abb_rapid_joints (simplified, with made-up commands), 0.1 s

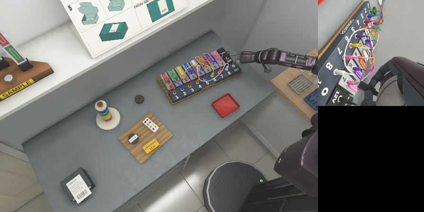R joints 43 80 -53 100 61 -31 -30, 532 -416 165, 47 -45 -76, 69 72 0, 0, tips 16 29 90, 16 47 92, 6 37 53, -9 36 47, -19 35 43. Torso joints 794. Base. Camera 368 487 1261, 28 -32 -91, -77 -63 -2
MoveAbsJ [42.6,80.0,-52.9,99.7,61.0,-30.9,-30.2], v10, fine, tool0;
g_MoveTo 0.0;
Set_thumb [15.6,29.4,90.3];
Set_index [15.7,46.8,91.7];
Set_middle [5.5,37.3,52.8];
Set_ring [-8.6,35.9,47.0];
Set_little [-18.6,34.9,42.7];
Set_torso [794.4];
Set_base [0.0,0.0,0.0];

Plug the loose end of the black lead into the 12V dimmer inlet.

MoveAbsJ [33.3,78.4,-48.2,99.1,29.1,-21.3,-14.2], v400, fine, tool0;
Set_thumb [18.3,53.0,72.7];
Set_index [20.8,25.0,73.8];
Set_middle [5.5,37.3,52.7];
Set_ring [-8.7,36.2,47.4];
Set_little [-18.2,35.3,43.0];
Set_base [0.0,0.1,0.0];
